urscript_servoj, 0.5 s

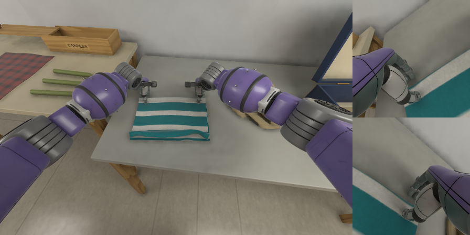R joints 91 22 -75 64 37 -55 51, 679 -106 20, 0 0 -100, 100 0 0, 30, tips 15 24 124, 21 70 126, 4 69 125, -13 70 121. L joints 82 23 -56 65 30 -59 38, 680 144 20, 0 0 -100, -100 0 0, 30, tips 15 -24 124, 21 -69 126, 4 -69 125, -13 -70 121. Torso joints 399. Base. Head 0 52. Camera 172 0 511, 61 0 -79, 0 -100 0
servoj([1.5860, 0.3828, -1.3098, 1.1121, 0.6471, -0.9684, 0.8902]) # right
rq_move(175) # right
set_thumb([0.015, 0.024, 0.124]) # right
set_index([0.021, 0.070, 0.126]) # right
set_middle([0.004, 0.069, 0.125]) # right
set_ring([-0.013, 0.070, 0.121]) # right
servoj([1.4231, 0.3952, -0.9696, 1.1337, 0.5287, -1.0336, 0.6584]) # left
rq_move(175) # left
set_thumb([0.015, -0.024, 0.124]) # left
set_index([0.021, -0.069, 0.126]) # left
set_middle([0.004, -0.069, 0.125]) # left
set_ring([-0.013, -0.070, 0.121]) # left
set_torso([0.399])
set_base([0.000, 0.000, 0.0000])
set_head([0.0002, 0.9089])

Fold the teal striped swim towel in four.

servoj([1.5834, 0.3844, -1.3104, 1.1159, 0.6430, -0.9684, 0.8938]) # right
rq_move(212) # right
set_thumb([0.016, 0.032, 0.123]) # right
set_index([0.021, 0.065, 0.124]) # right
set_middle([0.004, 0.067, 0.124]) # right
set_ring([-0.013, 0.064, 0.122]) # right
servoj([1.4205, 0.3947, -0.9697, 1.1292, 0.5270, -1.0275, 0.6577]) # left
rq_move(184) # left
set_thumb([0.015, -0.025, 0.124]) # left
set_index([0.021, -0.067, 0.125]) # left
set_middle([0.004, -0.068, 0.125]) # left
set_ring([-0.013, -0.067, 0.121]) # left
set_head([0.0002, 0.9078])
